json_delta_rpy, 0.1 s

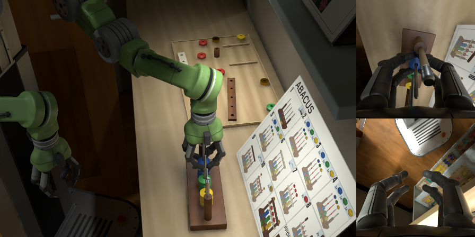R 168 -186 64, 0 0 -100, 46 89 0, 30, tips 18 -23 146, 18 23 147, -18 23 147, -18 -23 147. L 509 -34 86, 0 0 -100, 89 45 0, 3, tips 20 9 145, 18 -9 144, -18 -9 145, -18 12 145. Base. Camera 721 -854 982, -24 71 -66, 96 29 -4

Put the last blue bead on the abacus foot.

{"right": {"grip": 0.24}, "left": {"position": {"x": -0.9, "y": -0.2, "z": 1.3}, "grip": 0.00, "thumb": {"thumb_x": 0.1, "thumb_y": 5.1, "thumb_z": 1.5}, "index": {"index_x": 0.0, "index_y": -6.6, "index_z": 2.4}, "middle": {"middle_x": 0.0, "middle_y": -5.5, "middle_z": 2.1}, "ring": {"ring_x": 0.0, "ring_y": 5.6, "ring_z": 1.6}}}
